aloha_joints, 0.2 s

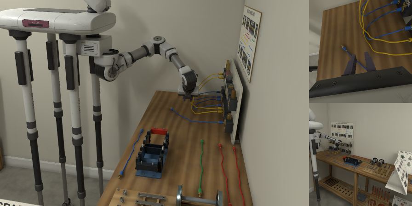R joints -52 109 103 114 97 106 -150, 687 122 116, -2 65 -76, 100 4 0, 25. Torso joints 684. Base. Camera 740 -1475 717, -14 92 -37, 98 17 4
[-0.905, 1.909, 1.796, 1.984, 1.687, 1.853, -2.618, 0.23, 0.684, 0.000, 0.000, 0.000]

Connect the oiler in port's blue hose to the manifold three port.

[-0.932, 1.916, 1.824, 1.952, 1.579, 1.877, -2.773, 0.23, 0.684, 0.000, 0.000, 0.000]
